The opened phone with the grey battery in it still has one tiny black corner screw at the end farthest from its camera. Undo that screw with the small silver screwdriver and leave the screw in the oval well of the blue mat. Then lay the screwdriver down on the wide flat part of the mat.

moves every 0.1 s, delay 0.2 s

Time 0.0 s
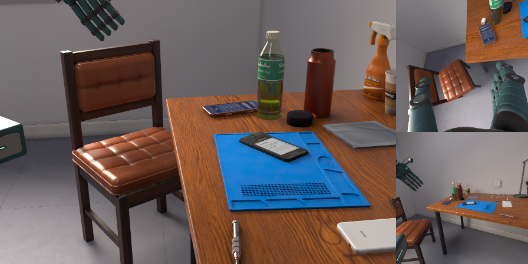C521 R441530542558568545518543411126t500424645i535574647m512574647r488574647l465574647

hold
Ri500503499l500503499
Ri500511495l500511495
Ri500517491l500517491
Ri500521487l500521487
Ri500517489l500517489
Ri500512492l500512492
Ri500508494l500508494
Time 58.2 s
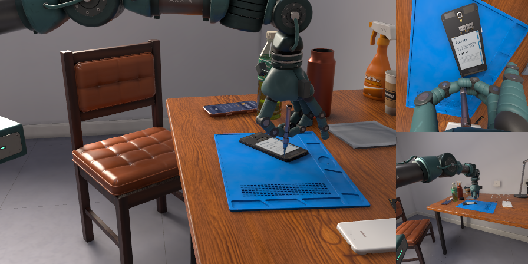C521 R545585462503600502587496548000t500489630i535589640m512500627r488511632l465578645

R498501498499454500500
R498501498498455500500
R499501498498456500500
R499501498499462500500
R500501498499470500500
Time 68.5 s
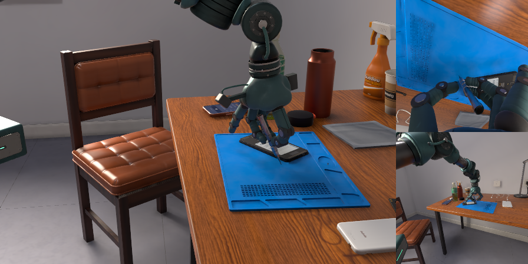C521 R537587456514599501457505590011t500484628i535603629m512513630r488513631l465601631

R505499500
R505499500
R506499500
R505499500
R504499500
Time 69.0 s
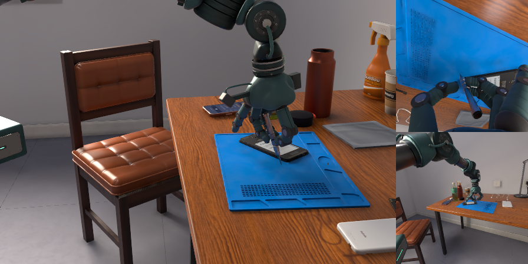C521 R539586456514599501457505590011t500484628i535603629m512513630r488513631l465601631

R503499500
hold
hold
hold
hold
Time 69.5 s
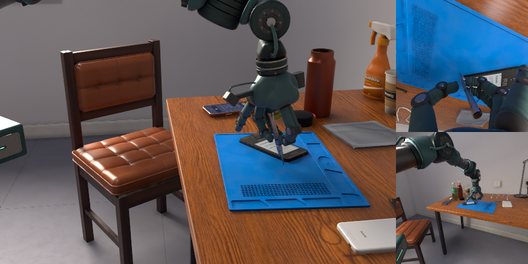C521 R541586456514599501457505590011t500484628i535603629m512513630r488513631l465601631

hold
hold
hold
hold
hold
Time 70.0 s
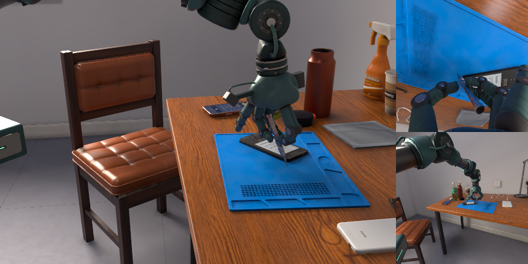C521 R541586456514599501457505590011t500484628i535603629m512513630r488513631l465601631

hold
hold
hold
hold
R501500500
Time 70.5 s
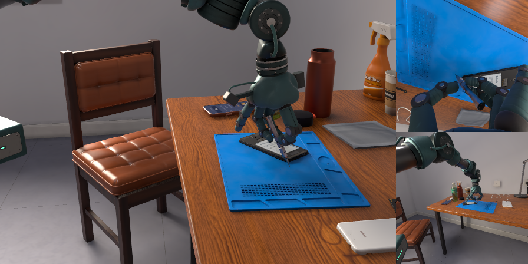C521 R541586456514599501457505590011t500484628i535603629m512513630r488513631l465601631

R501501499
R502501499
R503501498
R504501499
R504501498
hold
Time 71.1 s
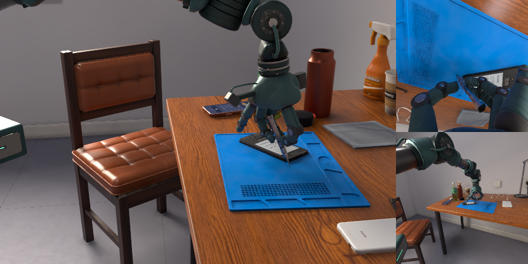C521 R542586456514599501457505590011t500484628i535603629m512513630r488513631l465601631

hold
hold
Rt500502500m500499500r500498500
Rt500505500m500495500r500495500
R500499500r500495500
Rt500504500m500495500r500495500
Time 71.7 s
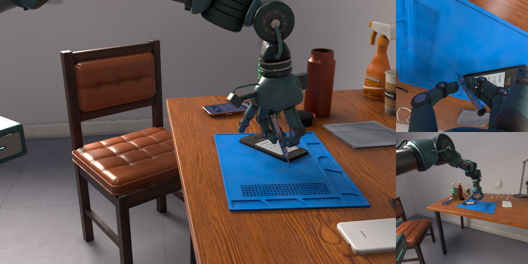C521 R543586456514599501457505590010t500485628i535603629m512513630r488513631l465601631

Rt500504500m500495500r500495500
Rt500499500m500495500r500495500
Rt500501499i500499501m500499499r500499499l500501499
Rt500503497i500495505m500498497r500498497l500498501
Rt500505496i500494505m500497497r500497496l500495504
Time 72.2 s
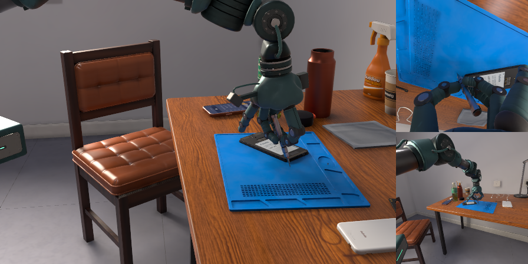C521 R543586456514599501457505590001t500488629i535603629m512507631r488507632l465601631

Ri500494505l500493506
R500499500t500505497i500494505r500496498l500494504
Ri500494505l500496503
R500498500t500503498i500493505m500498499r500497499l500497502
R500498500t500503499l500495503
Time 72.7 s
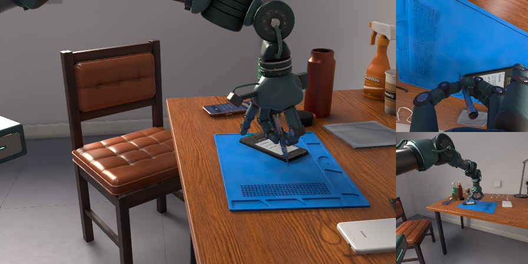C521 R543586456514599501457505590000t500489628i535596635m512506629r488507630l465593638

R500497500l500497502
Ri500496502l500497502
Rt500504498i500495503r500497499l500497502
Ri500495503l500498501
Ri500495503m500497499
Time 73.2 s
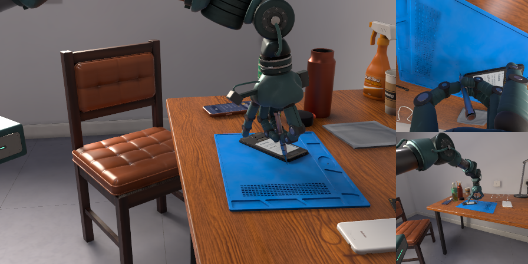C521 R543585456514599501457505590000t500489628i535588640m512506629r488507630l465588641

hold
Rt500504498i500498501r500496498l500499501
Rl500498501
Ri500504497l500503498
Ri500506496l500503498
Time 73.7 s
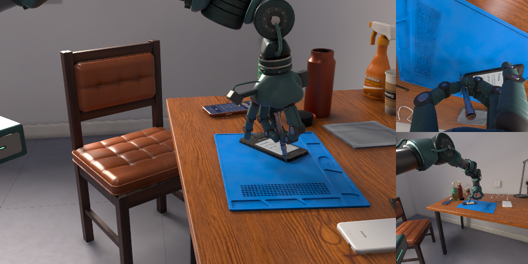C521 R543585456514599501457505590000t500489628i535582644m512506630r488506630l465586642

Ri500506496l500505497
Ri500506496l500505497
Ri500506496l500504497
Ri500506496
Ri500506496l500502498
